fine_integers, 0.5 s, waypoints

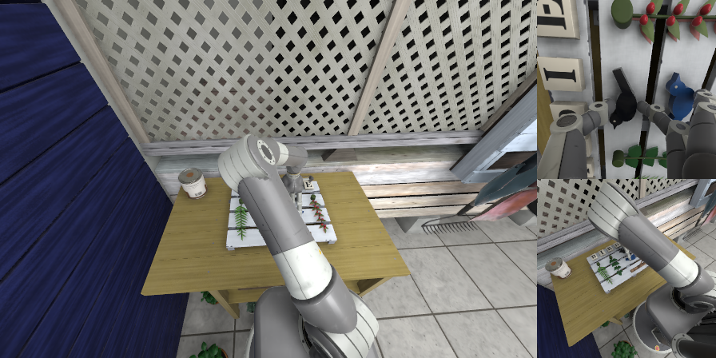R 600 6 67, 0 0 -100, -100 -1 0, 34, tips 0 -30 176, 30 113 167, 0 27 178, -30 113 166. Base. Camera 21 152 811, 70 -4 -71, -6 -100 0
60017,613,6700,22286,-22087,34,3435,0,-3028,17562,3034,11289,16675,0,2737,17824,-3034,11276,16610,0,0,0

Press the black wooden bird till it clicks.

59940,647,8290,22295,-22087,40,4095,0,-3300,17563,3034,11341,16654,0,3137,17824,-3034,11576,16410,-3,0,1
